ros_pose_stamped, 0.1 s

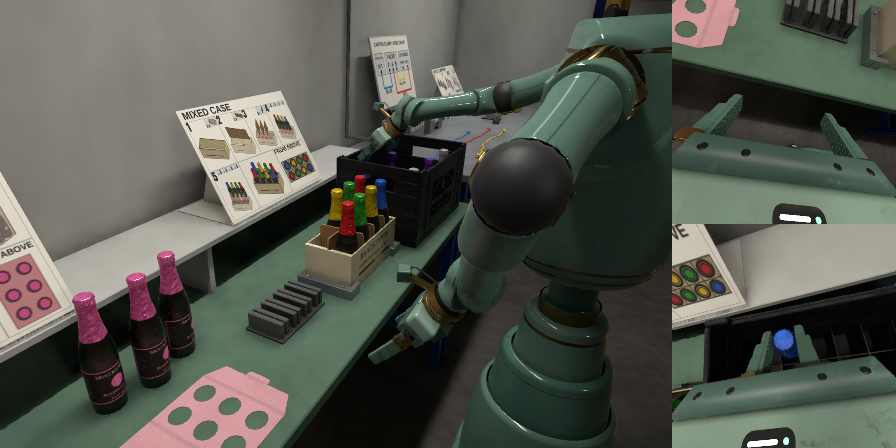R 644 -246 227, 68 0 -73, -1 -100 -1, 30. L 280 369 84, 64 0 -77, 0 -100 1, 110. Base. Camera 42 994 610, 45 -79 -41, -87 -50 1
right_pose: {position: {x: 0.6439, y: -0.2461, z: 0.2273}, orientation: {x: -0.930, y: 0.004, z: -0.368, w: 0.001}}
right_gripper: {position: 0.0299}
left_pose: {position: {x: 0.2799, y: 0.3687, z: 0.0841}, orientation: {x: 0.940, y: 0.003, z: 0.342, w: 0.002}}
left_gripper: {position: 0.1099}
base: {forward: 0.0000, left: 0.0000, turn_left: 0.000}

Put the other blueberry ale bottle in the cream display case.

right_pose: {position: {x: 0.6443, y: -0.2460, z: 0.2497}, orientation: {x: -0.930, y: 0.003, z: -0.368, w: 0.000}}
right_gripper: {position: 0.0014}
left_pose: {position: {x: 0.2798, y: 0.3688, z: 0.0841}, orientation: {x: 0.940, y: 0.003, z: 0.342, w: 0.002}}
